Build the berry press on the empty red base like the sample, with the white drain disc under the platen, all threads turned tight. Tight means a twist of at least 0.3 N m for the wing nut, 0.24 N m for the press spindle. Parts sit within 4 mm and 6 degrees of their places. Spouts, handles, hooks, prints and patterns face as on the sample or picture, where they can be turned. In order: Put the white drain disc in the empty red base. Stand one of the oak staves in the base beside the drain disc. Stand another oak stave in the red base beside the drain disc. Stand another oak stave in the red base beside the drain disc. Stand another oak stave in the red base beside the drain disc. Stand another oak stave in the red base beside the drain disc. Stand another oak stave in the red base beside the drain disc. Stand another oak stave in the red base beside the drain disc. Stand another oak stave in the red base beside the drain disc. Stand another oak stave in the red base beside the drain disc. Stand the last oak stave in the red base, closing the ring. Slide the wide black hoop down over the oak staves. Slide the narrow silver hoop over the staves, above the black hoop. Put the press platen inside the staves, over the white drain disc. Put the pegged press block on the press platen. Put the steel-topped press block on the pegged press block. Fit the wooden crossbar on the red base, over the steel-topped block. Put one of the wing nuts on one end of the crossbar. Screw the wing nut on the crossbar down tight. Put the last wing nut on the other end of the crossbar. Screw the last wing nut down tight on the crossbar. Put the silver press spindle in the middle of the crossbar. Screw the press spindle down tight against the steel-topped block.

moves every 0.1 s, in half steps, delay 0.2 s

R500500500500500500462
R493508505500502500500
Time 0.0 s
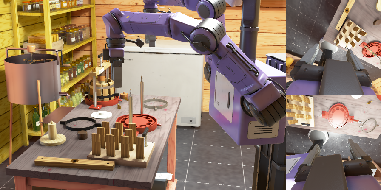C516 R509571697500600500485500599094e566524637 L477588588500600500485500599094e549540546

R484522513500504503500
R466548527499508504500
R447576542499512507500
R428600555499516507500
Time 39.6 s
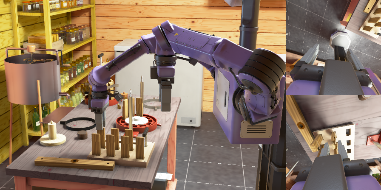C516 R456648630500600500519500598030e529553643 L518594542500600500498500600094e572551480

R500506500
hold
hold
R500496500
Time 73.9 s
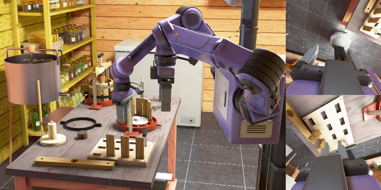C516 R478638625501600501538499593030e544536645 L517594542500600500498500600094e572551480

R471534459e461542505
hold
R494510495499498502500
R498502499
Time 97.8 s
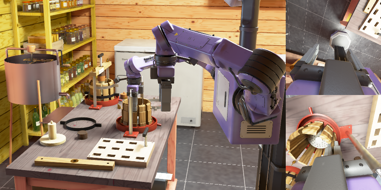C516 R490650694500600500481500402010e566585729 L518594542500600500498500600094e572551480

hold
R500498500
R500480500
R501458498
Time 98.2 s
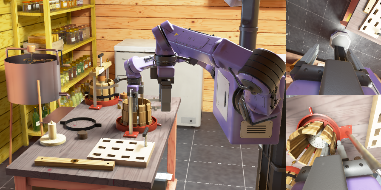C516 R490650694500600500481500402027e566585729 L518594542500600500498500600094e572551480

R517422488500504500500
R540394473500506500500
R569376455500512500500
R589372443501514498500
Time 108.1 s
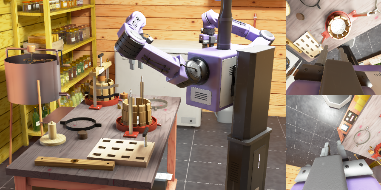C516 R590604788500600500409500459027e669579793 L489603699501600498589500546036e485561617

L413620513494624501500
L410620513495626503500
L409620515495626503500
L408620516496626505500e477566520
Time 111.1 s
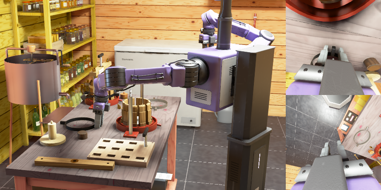C516 R590604788500600500409500459027e669579793 L445675708488599502483500402036e473594631

hold
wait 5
L501496498498500493500e499506504
L501494498498500486500
L501494498498500486500
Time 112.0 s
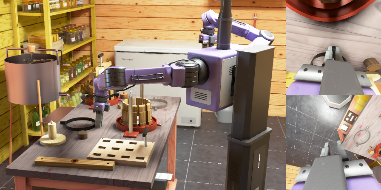C516 R590604788500600500409500459027e669579793 L445675708488599502483500402011e473594631

L500498500499500489500
hold
hold
hold
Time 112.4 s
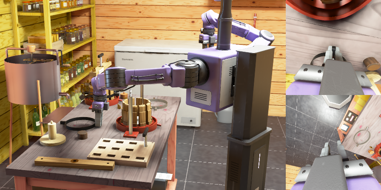C516 R590604788500600500409500459027e668579793 L445674708493600501483500402011e473594631

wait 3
L501502498
hold
hold
L506482502499498489500
L509464505496496482500
L508462506
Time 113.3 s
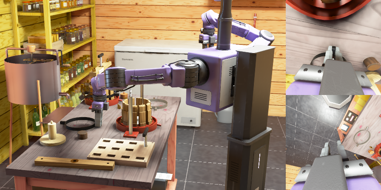C516 R590604788500600500409500459027e668579793 L445674708494600501483500402011e473594631

Re496508505 L503474505
L503488502
Re493518509
hold
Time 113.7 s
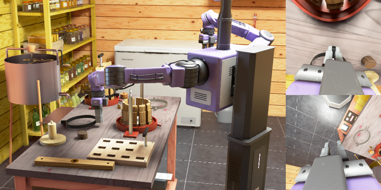C516 R590604788500600500409500459027e668579793 L446670709502600499484500401011e473593633

Re490520510
hold
hold
R494500495498504499509e488506508 L502484504501496493500
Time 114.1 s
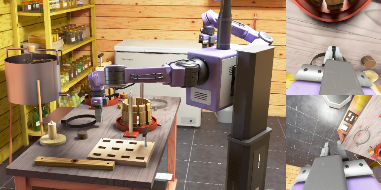C516 R590604788500600500409500459027e667581795 L446669709502600500484500401011e473592633

R478500483492516497500e471500518 L509446517497486472500
R450502463484532495500e445488528 L514408537496474451500
R413504439472554493500 L514384557498460435500
R382506420464574494500 L505382571503448428500
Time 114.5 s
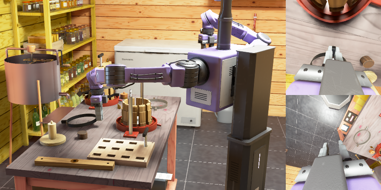C516 R589604787501600498407500463036e665583796 L447665710510600499488500401011e473592634

R358504403457588496500 L493388576509438431500
R344502394453594501500 L479400572515428433500
R338502392453596508500e405490520 L466412562521422438500e504518544
R334502394454598517500e418502514 L457424548527414443500
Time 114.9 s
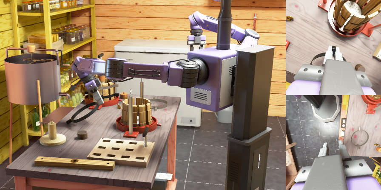C516 R570605774500598478400500503036e650578802 L447647720547588509518500402011e472588648

R331500397456600524500e429506510 L449434529533410449500
R329498400458600531500e432504505 L450432512534408458500
R328496405461600536500e432492499 L458410502531412471500
R330496409468598541500e424476493 L475382503524412483500
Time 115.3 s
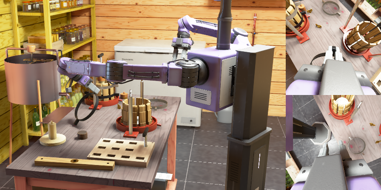C516 R539605755471587461420500560036e632577805 L439634729558563552567500426011e472591646

R337496417474594543500e405460481 L496360512513408493500
R347494420480590545500e389442466 L511352519507402498500
R361494428485582544500e374438449 L521356522504402501500
R370494433491576544500e357454435 L521362519503406502500
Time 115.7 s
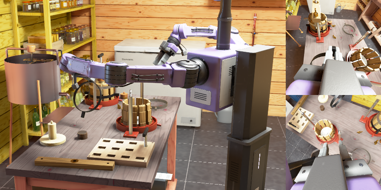C516 R515605743439574471457500590036e622574804 L436617730532554578593500462011e474588628

R376494440496572543500e344480423 L522368517504410501500
R381492444501572541500e338492405 L519372515503412500500
R386492448503572541500e341494379 L519376515503410500500
R384492447509574540500e342494345 L517372511502406501500
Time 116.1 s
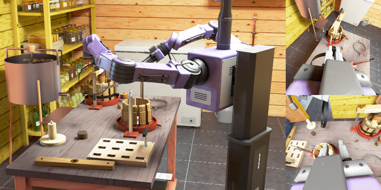C516 R494605732418557500499499600036e600566795 L440595733488553584599500514011e480581612

R381496441513578541500e347508307 L519366508502398501500
R395504445514570537500e372524307 L518382504503406502500e523374574
R422516456513554528500e410534340 L514416501503424502500e527392570
R456516475511534519500 L508456499502450504500e521430547
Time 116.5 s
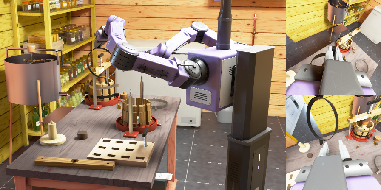C516 R474605724416539537540500591036e574566773 L443574734448553567579500562011e482568615

hold
hold
hold
hold
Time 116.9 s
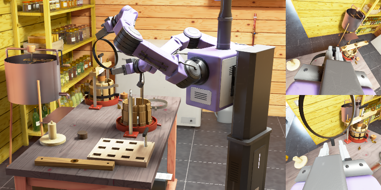C516 R466607719422528555558501582036e562570751 L444566734430551550558500581011e486554624

hold
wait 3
L502498501500500497500
hold
L503498502
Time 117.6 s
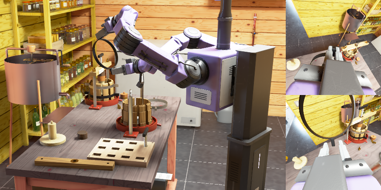C516 R466607719421528555558500582036e562570751 L444567734430551550558500581011e486554625

hold
hold
hold
R499500502497500495500
R493500505495500491500
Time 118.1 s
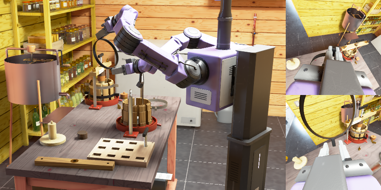C516 R466607719421528555558500582036e562570751 L445566735430552550558500581011e486554625

R484504513495502491500
R478508518
R479510517
R488506508498500499464
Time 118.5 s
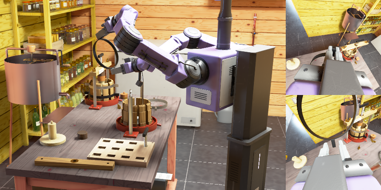C516 R465607721423532555558500581036e562571751 L445566735430552550558500581011e486554625

hold
hold
hold
hold
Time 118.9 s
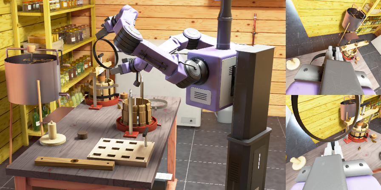C516 R462608722423533555558500581012e561571751 L445566735430552550558500581011e486554625

hold
L501500498
R511506496497496495500 L504510498497498495500
R524514489493494489500 L509522495493494489500
R545526482488490480500e511498534 L516544492486490479500
R563536476483486474500e514500544 L521562489480488471500
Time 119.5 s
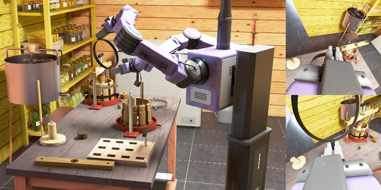C516 R463609722423534554558500582012e561571751 L445567734431553549557500582011e486554625

R578542472479484465500e519500553 L526580487476484463500
R585546470479482463500e521502555 L528590484475484457500
R586546471478482460500e520504552 L531596481476482456500
R586544471478482460500e518508548 L531598476476482456500
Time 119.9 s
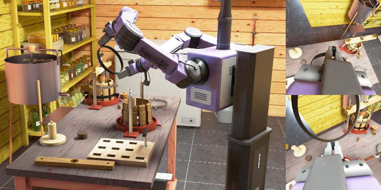C516 R473614718426551545552500586012e563571757 L448577733437568537551500586011e487552628

R585542473481482459500e518510545 L531600474476482456500
R583542476481482459500e518512542 L534602470479482455500
R580540479484482459500e516516538 L536602470480482454500
R579540481484482459500 L536604467480482454500
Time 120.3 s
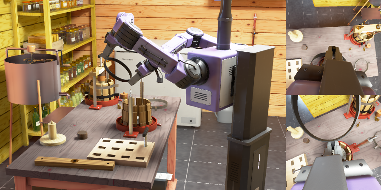C516 R487622713437571530542500591012e567572766 L453594729453586522542500591011e486551633

R576536481485482458500 L539604467482482452500
R575536483485482458500 L540606465483482454500e481528511
R572536483487482459500 L544606464485482455500e479536504
R571538485489482459500 L545610462486482453500
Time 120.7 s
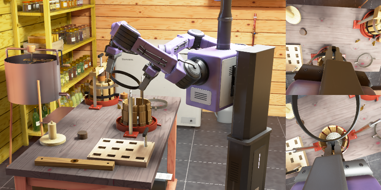C516 R500628710454587516532499595012e569574772 L458611724475597509532500595011e484553636

R564540487491482460500e500528510 L545612462489484456500
R557542489491484463500 L543610465489484459500
R543544491494488472500 L535596472492488468500
R529544495496492482500 L525578481495492478500
